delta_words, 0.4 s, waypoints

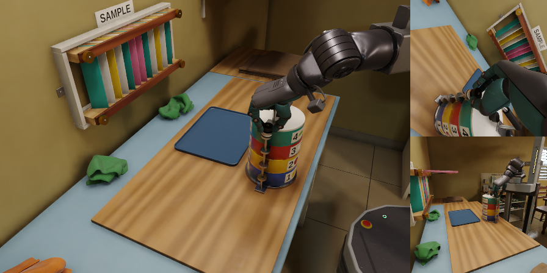R 137 416 619, 9 97 22, -94 1 35, 17, tips 15 31 121, 23 62 122, 5 64 123, -8 30 73, -16 30 63. Base. Camera 640, -1 58 81, 100 2 0

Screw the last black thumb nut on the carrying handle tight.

R left 2 up 1 tipaway 1 cw 52 close 15t501510497i499498499m500494498r500499495l500500496 B500500500
